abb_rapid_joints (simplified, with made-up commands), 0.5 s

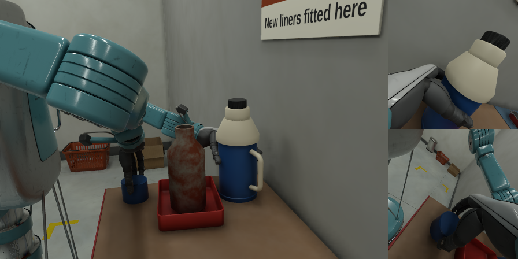R joints 82 45 -110 127 48 -38 22, 332 -68 49, 0 0 -100, 26 96 0, 78, tips 15 1 124, 21 93 126, 4 95 126. L joints 59 9 -79 66 -14 -12 148, 593 -135 100, 9 -94 -34, -100 -10 0, 94, tips 16 11 123, 21 -101 126, 4 -95 127. Torso joints 307. Base. Camera 299 -812 379, 25 93 -27, 96 -27 -4
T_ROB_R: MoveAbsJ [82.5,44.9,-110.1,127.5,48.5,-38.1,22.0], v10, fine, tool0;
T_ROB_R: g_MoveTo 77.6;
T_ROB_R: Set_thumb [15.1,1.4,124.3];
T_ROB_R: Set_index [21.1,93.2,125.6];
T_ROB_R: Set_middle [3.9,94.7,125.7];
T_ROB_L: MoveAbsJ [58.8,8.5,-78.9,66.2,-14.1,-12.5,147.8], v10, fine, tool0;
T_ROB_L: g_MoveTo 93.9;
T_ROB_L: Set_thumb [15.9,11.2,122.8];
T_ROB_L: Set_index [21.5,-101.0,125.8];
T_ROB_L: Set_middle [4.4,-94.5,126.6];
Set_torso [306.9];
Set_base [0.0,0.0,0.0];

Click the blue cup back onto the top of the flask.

T_ROB_R: MoveAbsJ [79.9,44.3,-110.4,125.5,46.1,-36.9,21.9], v40, fine, tool0;
T_ROB_R: g_MoveTo 63.8;
T_ROB_R: Set_thumb [15.1,5.9,125.2];
T_ROB_R: Set_index [21.0,85.2,125.6];
T_ROB_R: Set_middle [4.0,85.6,125.7];
T_ROB_L: MoveAbsJ [58.7,8.5,-78.7,65.9,-14.2,-12.3,147.8], v10, fine, tool0;
T_ROB_L: g_MoveTo 79.0;
T_ROB_L: Set_thumb [15.0,-27.9,124.8];
T_ROB_L: Set_index [20.8,-77.9,129.4];
T_ROB_L: Set_middle [4.0,-79.0,126.0];
